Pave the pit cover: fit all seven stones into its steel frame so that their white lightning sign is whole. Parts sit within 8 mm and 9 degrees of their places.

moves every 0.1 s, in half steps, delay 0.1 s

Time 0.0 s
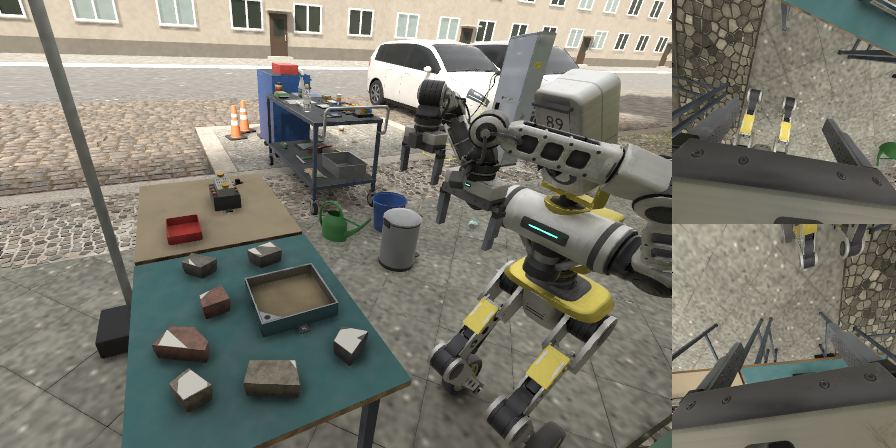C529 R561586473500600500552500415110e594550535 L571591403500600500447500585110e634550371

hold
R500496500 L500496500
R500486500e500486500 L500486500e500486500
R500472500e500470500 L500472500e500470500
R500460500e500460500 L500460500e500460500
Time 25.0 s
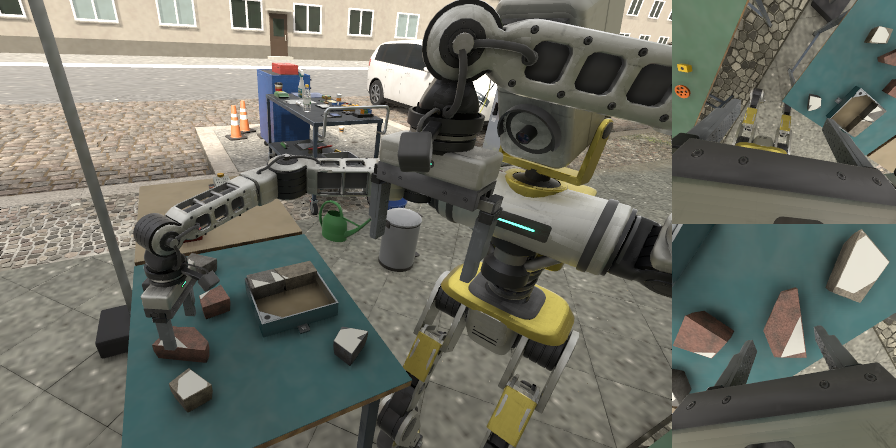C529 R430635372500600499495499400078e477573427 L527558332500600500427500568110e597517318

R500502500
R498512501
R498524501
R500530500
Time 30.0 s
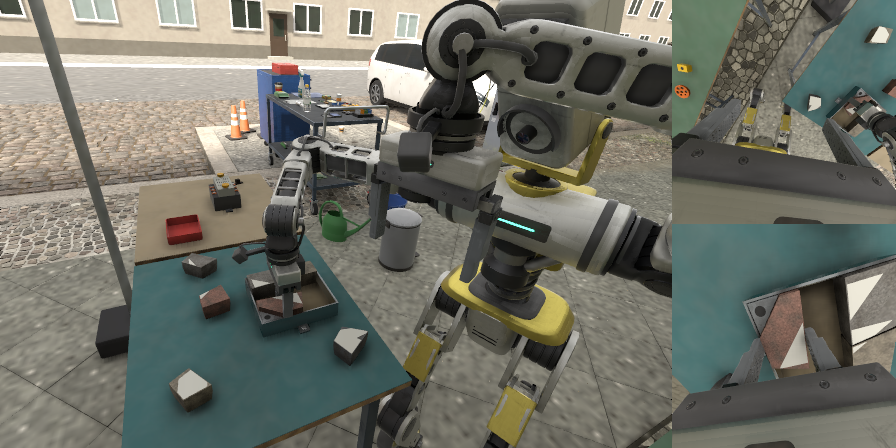C529 R478638395500600500462500592055e486572466 L527558332500600500427500568110e597517318

hold
hold
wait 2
R502486499
R499472496
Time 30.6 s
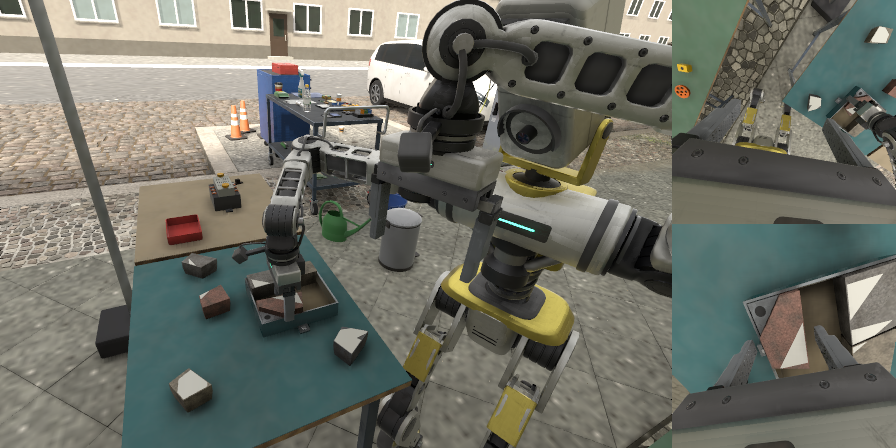C529 R478638395500600500462500592078e486572466 L527558332500600500427500568110e597517318

R484470480500494500500
R469480458500488500500
R451490433500484500500e469486430
R438498414500480500500e466484410
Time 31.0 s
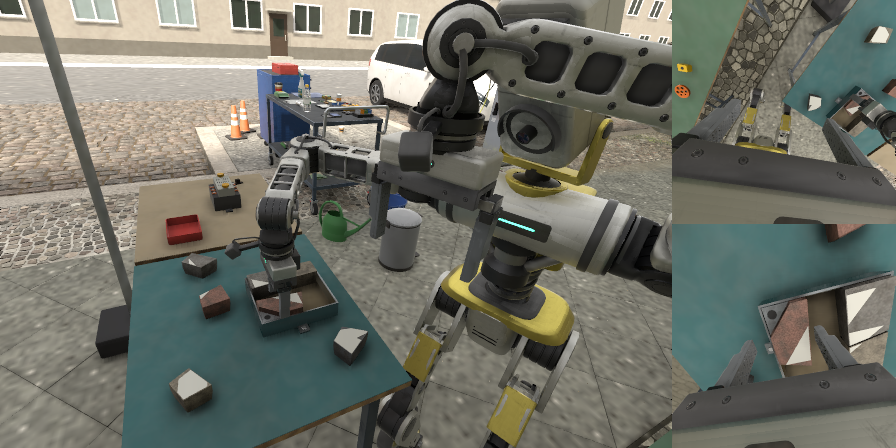C529 R474632391500600500458500591078e484571462 L527558332500600500427500568110e597517318

R430500405500476500500
R429500403500476500500
R427502402500476500500
R427506403499476503500
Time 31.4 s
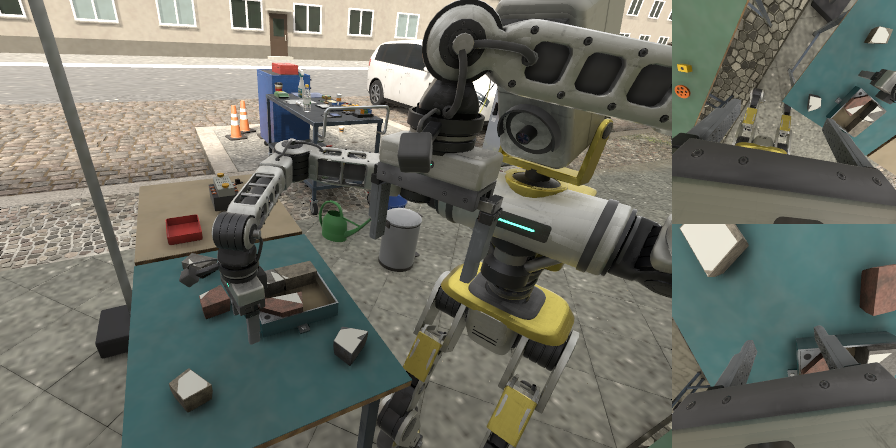C529 R460632371500600501443500583078e477569440 L527558332500600500427500568110e597517318

R433508408499476503500
R439510416499478503500
R453510437498484501500
R469508458500490500500
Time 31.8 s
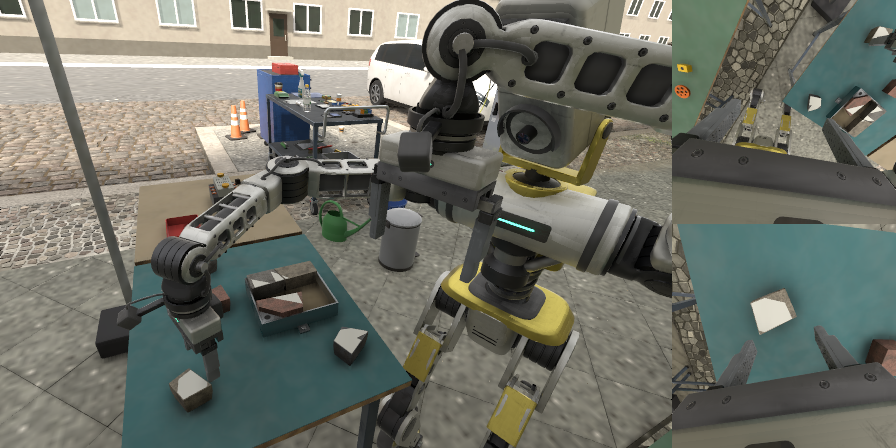C529 R445633351500600500430500571078e479571414 L527558332500600500427500568110e597517318

R484504480
R493502494499498503500
hold
hold
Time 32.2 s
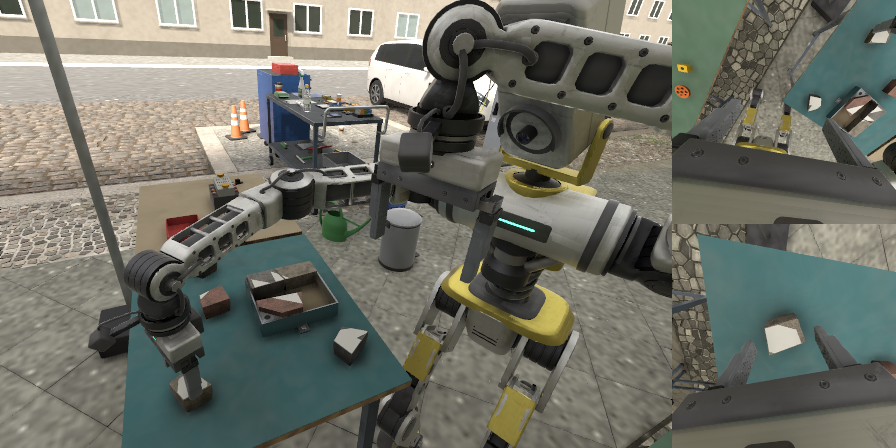C529 R441634345500600500427500568078e481573404 L527558332500600500427500568110e597517318

R500514500
R500526500
R500530500
R500526500
